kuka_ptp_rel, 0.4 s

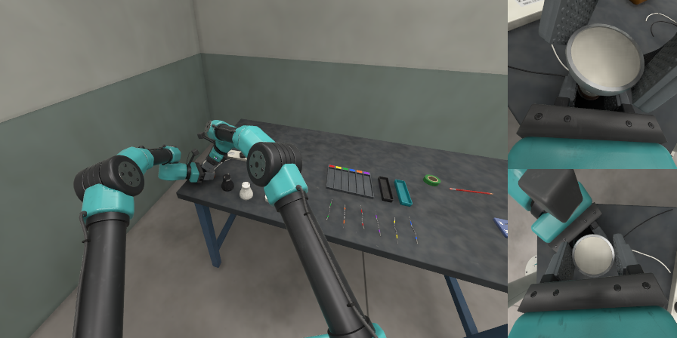R joints -21 67 48 18 52 113, 807 106 936, 13 61 -78, 97 -22 -1, 59. L joints 3 62 60 57 55 68, 806 107 872, 28 -87 -41, -95 -31 1, 39. Camera 54 -11 1511, 76 -10 -64, -13 -99 0

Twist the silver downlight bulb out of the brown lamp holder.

R: PTP_REL {A1 0.90, A2 4.90, A3 -11.64, A4 1.66, A5 14.35, A6 -9.92}
R: GRIP(55.0)
L: GRIP(33.9)
